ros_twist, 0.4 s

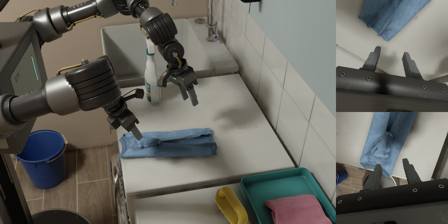R 456 -34 118, 31 22 -92, 61 -79 2, 47. L 643 105 150, 30 1 -95, -55 82 -16, 50. Base. Camera 613 -1078 995, -3 80 -61, 100 2 -3

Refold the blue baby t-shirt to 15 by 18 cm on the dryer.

right_twist: {linear: {x: -0.015, y: -0.016, z: 0.003}, angular: {x: 0.07, y: -0.01, z: 0.50}}
right_gripper: {position: 0.050}
left_twist: {linear: {x: -0.090, y: 0.008, z: 0.019}, angular: {x: -0.16, y: 0.12, z: 0.49}}
left_gripper: {position: 0.050}
cmd_vel: {linear: {x: 0.000, y: 0.000}, angular: {z: 0.000}}
